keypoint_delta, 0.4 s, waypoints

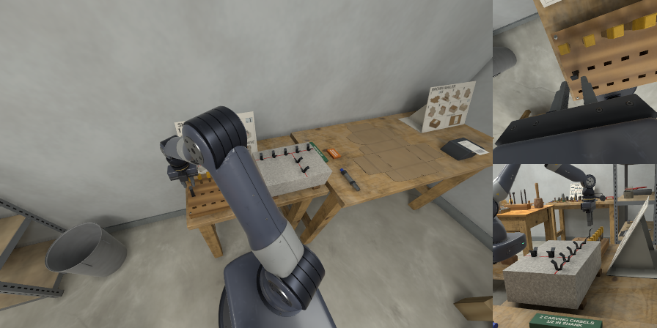R -258 610 436, 0 100 0, 96 0 26, 26. Base. Camera 699, 0 74 68, 100 0 0

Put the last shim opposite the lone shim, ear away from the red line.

R502530500 B500500500
